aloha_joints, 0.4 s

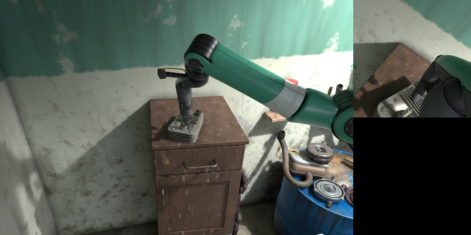R joints -59 0 114 -33 -96 57, 407 343 879, 0 0 -100, 99 -12 0, 26, tips 21 26 153, 22 90 155, 9 55 88. Camera -306 542 1297, 84 -20 -50, -24 -97 0
[-1.031, -0.002, 1.992, -0.584, -1.669, 0.995, 0.22, 0.021, 0.026, 0.153, 0.022, 0.090, 0.155, 0.009, 0.055, 0.088]

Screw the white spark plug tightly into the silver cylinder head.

[-1.031, 0.006, 2.157, -0.525, -1.734, 0.756, 0.29, 0.022, 0.020, 0.153, 0.022, 0.096, 0.155, 0.009, 0.055, 0.093]
